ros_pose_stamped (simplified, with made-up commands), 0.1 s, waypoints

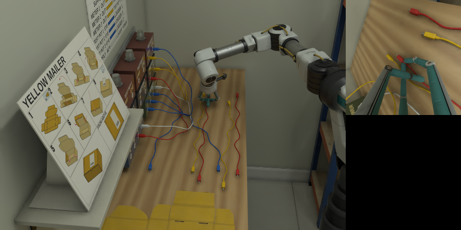R 306 -719 19, -22 -57 -79, 29 73 -61, 33, tips 0 53 154, 7 4 199, -7 4 199. Base. Camera 891 946 1038, -20 -82 -53, -97 25 -3
pose: {position: {x: 0.3064, y: -0.7190, z: 0.0189}, orientation: {x: -0.177, y: -0.929, z: 0.319, w: 0.060}}
gripper: {position: 0.0333}
thumb: {thumb_x: 0.0000, thumb_y: 0.0529, thumb_z: 0.1544}
index: {index_x: 0.0071, index_y: 0.0042, index_z: 0.1992}
middle: {middle_x: -0.0068, middle_y: 0.0041, middle_z: 0.1991}
base: {forward: 0.0000, left: 0.0000, turn_left: 0.000}

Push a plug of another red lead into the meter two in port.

pose: {position: {x: 0.3237, y: -0.6925, z: 0.0789}, orientation: {x: -0.060, y: -0.943, z: 0.327, w: 0.019}}
gripper: {position: 0.0331}
thumb: {thumb_x: 0.0000, thumb_y: 0.0534, thumb_z: 0.1547}
index: {index_x: -0.0079, index_y: 0.0022, index_z: 0.1932}
middle: {middle_x: 0.0082, middle_y: 0.0021, middle_z: 0.1931}
base: {forward: 0.0001, left: 0.0002, turn_left: 0.000}
